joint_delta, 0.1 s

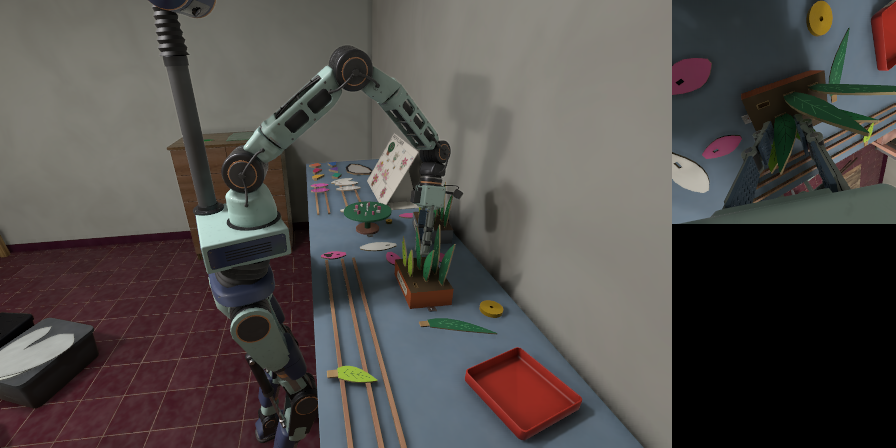R joints 20 46 12 93 -30 59 -151, 485 -170 941, -26 -24 -94, -29 -90 31, 38. Torso joints 436. Base. Camera -93 -897 1460, 34 83 -43, 92 -40 -4

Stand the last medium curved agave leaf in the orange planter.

R496502498500497500504515
